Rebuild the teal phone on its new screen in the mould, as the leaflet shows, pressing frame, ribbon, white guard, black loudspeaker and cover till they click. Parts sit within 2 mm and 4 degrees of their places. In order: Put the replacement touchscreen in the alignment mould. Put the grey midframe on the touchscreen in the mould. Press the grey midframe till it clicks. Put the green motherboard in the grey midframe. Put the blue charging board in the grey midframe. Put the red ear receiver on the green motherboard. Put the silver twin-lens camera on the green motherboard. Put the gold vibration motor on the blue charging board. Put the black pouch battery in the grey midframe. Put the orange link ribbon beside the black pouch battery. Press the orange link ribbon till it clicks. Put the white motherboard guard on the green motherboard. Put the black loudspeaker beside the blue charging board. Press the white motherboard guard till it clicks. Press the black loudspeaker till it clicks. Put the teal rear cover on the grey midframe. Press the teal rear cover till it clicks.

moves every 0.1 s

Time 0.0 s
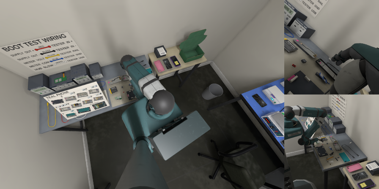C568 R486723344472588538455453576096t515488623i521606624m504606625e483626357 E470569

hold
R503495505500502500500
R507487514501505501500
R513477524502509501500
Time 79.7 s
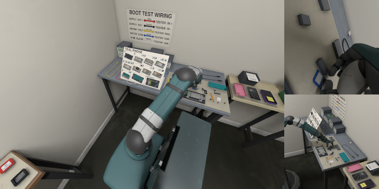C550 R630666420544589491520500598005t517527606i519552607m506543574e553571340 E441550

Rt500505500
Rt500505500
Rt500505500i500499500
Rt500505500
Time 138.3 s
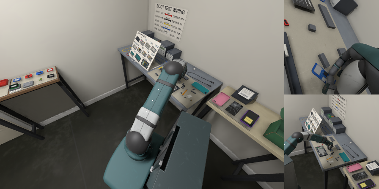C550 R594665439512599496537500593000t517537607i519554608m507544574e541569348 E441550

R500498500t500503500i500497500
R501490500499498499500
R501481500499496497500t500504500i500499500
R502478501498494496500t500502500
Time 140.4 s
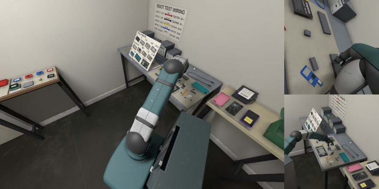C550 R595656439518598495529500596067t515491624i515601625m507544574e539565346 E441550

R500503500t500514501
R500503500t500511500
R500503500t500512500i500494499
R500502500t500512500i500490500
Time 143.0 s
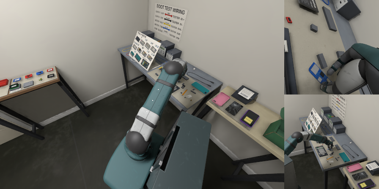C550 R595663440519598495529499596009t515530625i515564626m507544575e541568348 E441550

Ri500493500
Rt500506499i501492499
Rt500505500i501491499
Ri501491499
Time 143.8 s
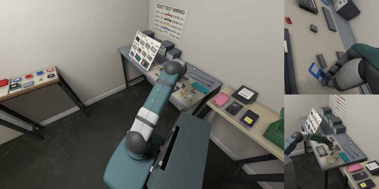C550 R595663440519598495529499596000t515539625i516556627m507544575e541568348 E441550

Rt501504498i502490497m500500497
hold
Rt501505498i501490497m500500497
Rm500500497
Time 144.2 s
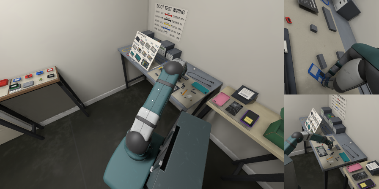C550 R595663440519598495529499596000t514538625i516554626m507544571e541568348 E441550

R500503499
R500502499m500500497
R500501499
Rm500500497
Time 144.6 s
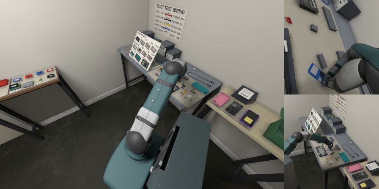C550 R595663440519598495529499596000t514538624i517549625m507544567e540568348 E441550

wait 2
R500500499
R500499499
R500497500t501507498
R500494500
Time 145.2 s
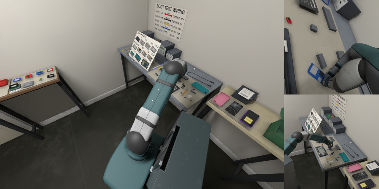C550 R595663439519598495529500596000t515539624i517549625m507544566e540568347 E441550

R500493500
R500493500
hold
hold
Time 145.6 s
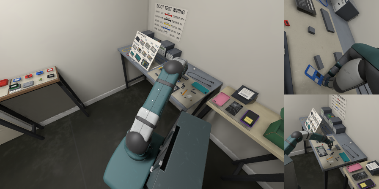C550 R595660439519598495529499596000t515539624i517549625m507544566e540567347 E441550

R500500500t501505499i501497499
Rm500500501
R500498500t501504499i501498499
R500487499501502501500t500499499i499504501m500500503
R499476497503506504500t500490500i498515502m500500505
R498478492509517510500t500484500i497522502m500500506
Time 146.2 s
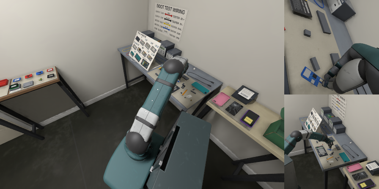C550 R594655439516599496533498594000t515536624i517552626m507544569e539564345 E441550

R497488487514526515500t500485500i498521501m500500505
R497494485517530518500i499516499
R496495484517531519500i500506498
R496496484517530520500
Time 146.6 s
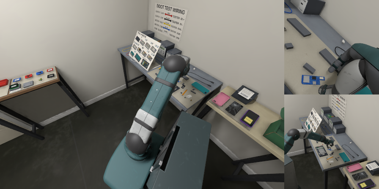C550 R592651434493598517570493571022t515522624i515573626m507544574e538556339 E441550

R496497484517528519500
R497498487514522515500t501500500i500499500
R498498491510515511500
R499499496505508506500
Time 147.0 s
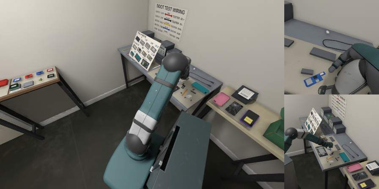C550 R590650429481589541591499543022t515521624i515572626m507544574e536551335 E441550

hold
hold
hold
B505500496
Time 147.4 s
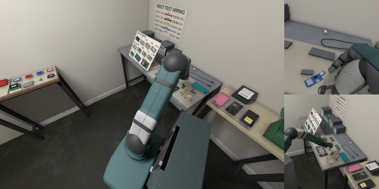C550 R590650429481588543591500540022t515521624i515572626m507544574e536551334 E441550

B514500489
B524500481
B533499474
R500500500 B541499467
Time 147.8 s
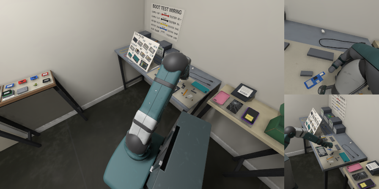C550 R590650429481588542591500541022t515521624i515572626m507544574e537551334 E441550

R501500499 B549498462
B556498456
B562497452
B565497449
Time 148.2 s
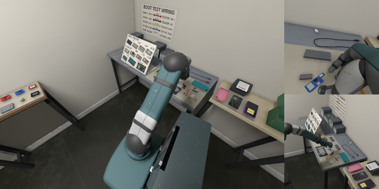C550 R590650429481589542591500540022t515521624i515572626m507544574e538551333 E441550

B568497447
B569497446
B569496445
B568497446
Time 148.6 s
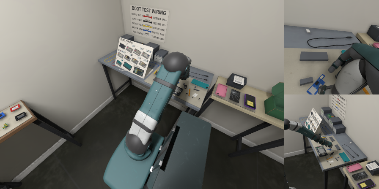C550 R591650429481589542591500540022t515521624i515572626m507544574e538551333 E441550

B565497450
B560497454
B554498457
B547498464
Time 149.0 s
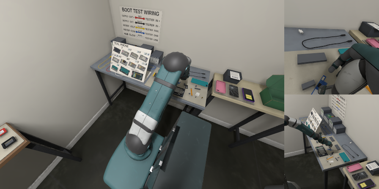C550 R591650429481589542591500540022t515521624i515572626m507544574e538551333 E441550

B539498469
B531499476
R500500500 B521499485
B511499492
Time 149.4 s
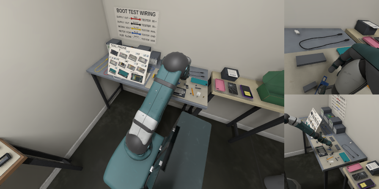C550 R591650429481589542591500541022t515521624i515572626m507544574e537551334 E441550

hold
hold
hold
hold
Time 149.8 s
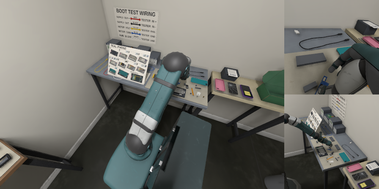C550 R590650429481589542591500541022t515521624i515572626m507544574e536551334 E441550

R501512500 B500500500
R502523500501501500500
R501525500
R501518500
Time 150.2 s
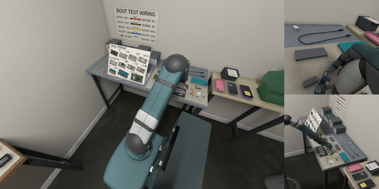C550 R591658429481588543592500540022t515521624i515572626m507544574e538555337 E441550

R500510500
R500503500
hold
hold
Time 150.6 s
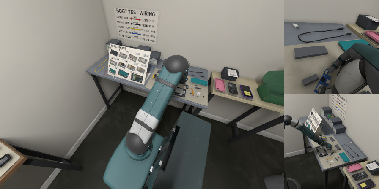C550 R591660429481588543592500540022t515521624i515572626m507544574e539556338 E441550

R500508500
R501515500
R501512500501501500500
hold
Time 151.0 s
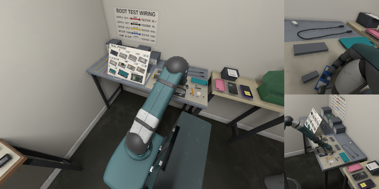C550 R591664429481588544592500539021t516521624i515572626m507544574e540558339 E441550

R499501499500500500500
Rt499500500
Rt499504500i500494500
hold
Rt499504500i500494500
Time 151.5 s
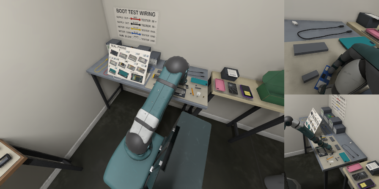C550 R591663429481588544592500539019t516523624i515570626m507544574e540558339 E441550

Rt499502500i500496499
Rt500506499i501493498m500500498
Rt500507499i501492498m500500497
Rm500500497
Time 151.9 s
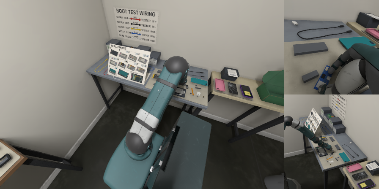C550 R591663429481588544592500539019t516523625i515569626m507544572e540558339 E441550

Rm500500497
Rm500500497
hold
Rm500500497
hold
Rm500500497
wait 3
R500501500
hold
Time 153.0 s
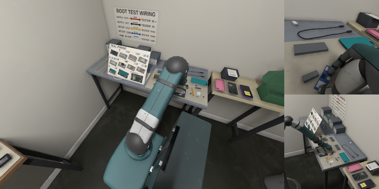C550 R591663429481588544592500539019t516523625i515569626m507544565e540558339 E441550

R500500500
hold
Rt500506499m500501499
Rt499504499i500495499m499500500
Rm500500501
Rt500504499m500499502
R500496500m500500502
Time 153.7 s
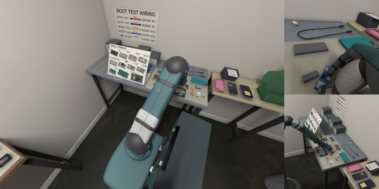C550 R591663429481588544592500539019t516522625i515569626m507544566e540558339 E441550

R500492500
R498490502
R495490506500499500500
R491492512500498500500
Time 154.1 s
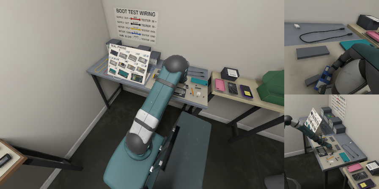C550 R589659431481588544591500540019t516522625i515569626m506544567e539556339 E441550

R489497514500497500500
R491504511
R495507506500498500500
R497505503
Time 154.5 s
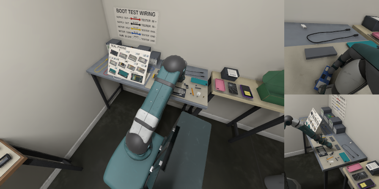C550 R586661435479588543590500543019t516522625i515569626m506544567e538558341 E441550

hold
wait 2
Rt500504499i501496499m500500502
Rt500501499i501500499
Rt500498500i500504500m500501504
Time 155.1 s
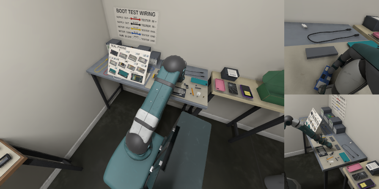C550 R586661435479588543590500543019t516522624i515569625m506544568e538558341 E441550

Rt500497500i500505500m500501504
Rm500500502
Rm500500502
Rm500499503
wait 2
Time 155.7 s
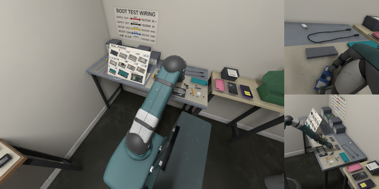C550 R586661435479588543590500543024t515519624i515574625m506544574e538558341 E441550

hold
R500497500t500488500i500512500
R500495501501500500500t500480500i500520500
R501496504502501500500
R501498506502501501500
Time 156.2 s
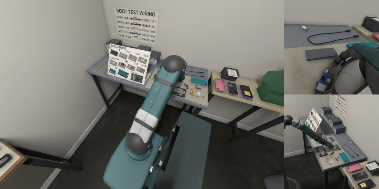C550 R586660436480587544590499543050t515503625i515592626m506544575e537558341 E441550

R501500507502501501500
R500500506502501501500
R500500504
hold
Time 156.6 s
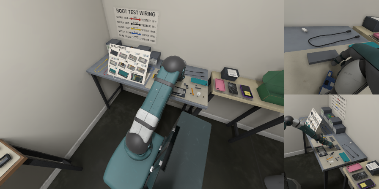C550 R586660438479586546591500541054t515499624i515594625m506544575e538559342 E441550

hold
hold
R500506500499499500500
R500512500498499500500
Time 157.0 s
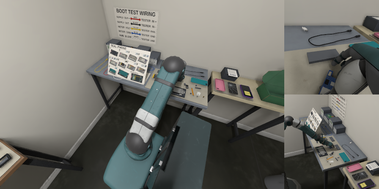C550 R586661438479587545591500542054t515499624i515594625m506544575e538560342 E441550

R500510501
R500504500
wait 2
Rt500506500i500495500
hold
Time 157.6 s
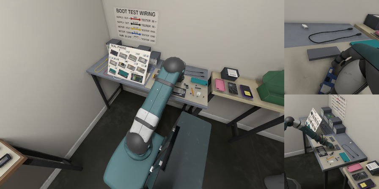C550 R586663438479587545591500542053t515500624i515593626m506544575e538561343 E441550

Rt500506500i500495500
Rt500505500i500495500
Rt500505500i500495500
Rt500505500i500495500
Rt500501500i500499500
Rt500504500i500496500m500500498
Rt500506500i500494500m500500497
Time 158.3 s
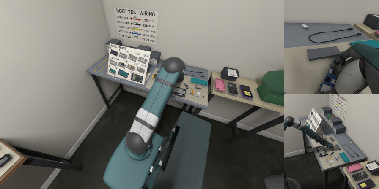C550 R586663438479587545591500542042t516508624i515586625m506544574e538561343 E441550

Rm500500497
Rt499507500i500493500m500500497
Rm500500497
Ri500493500m500500497
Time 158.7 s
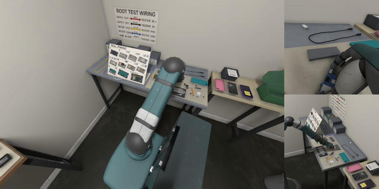C550 R586663438479587545591500542040t515509624i515585625m506544570e538561343 E441550

R500500500t500507500m500500497
R500494500
R499486500m500500497
R491476498500499500500t500507500i500494500
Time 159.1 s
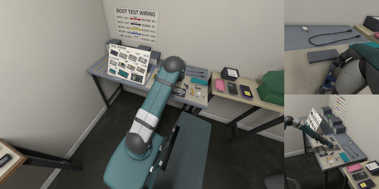C550 R586659438479587545591501542031t516515624i515579625m506544566e538559342 E441550

R481470494500498500500t500506499i500494499m500501498
R467476488500497500500t500502500i500496500m500500508
R472489490t500503500i500495500
R487498497500499500500t500503500
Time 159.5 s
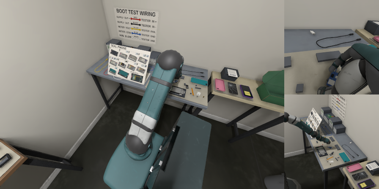C550 R576651434477587544589500546024t515519624i515573625m506543573e532550337 E441550

Ri500495500
Rt500504500i500495500m500500501
R499499500
Rt500503500i500495500
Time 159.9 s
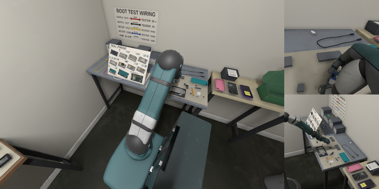C550 R575651434477587544589500546017t516523624i515568625m506543574e531550336 E441550

R500500500500500500500t500503500i500495500
Rt500503500i500495500
Rt499504500i500495500
Rt499501500i500497500
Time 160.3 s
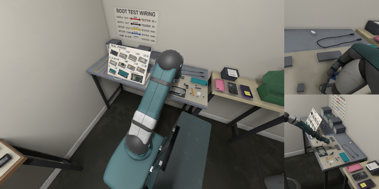C550 R575651434477587544589500546010t515527624i516562626m506543574e531550336 E441550

R505503500t500493500i500511500
R512507500500501500500
R520510500499502499500t500494500
R525512500499502499500
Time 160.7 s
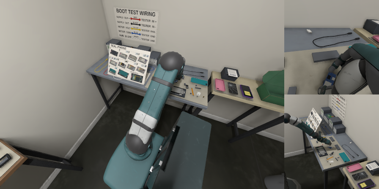C550 R581654435478587544590500544023t515520624i516573626m506544574e533553338 E441550

R520514500499502499500
R511513499
R504508499
hold
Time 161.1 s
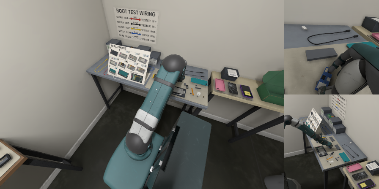C550 R586659435479588544590500543024t515520624i516573626m506544574e537557340 E441550

R501500500
hold
hold
R501502500
R502505501499500500500
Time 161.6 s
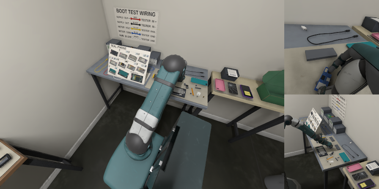C550 R586659435479588544590500543024t515520624i516573626m506544574e537557340 E441550

R501507501499499500500
R500506500
R500503500
R501501500500500500500
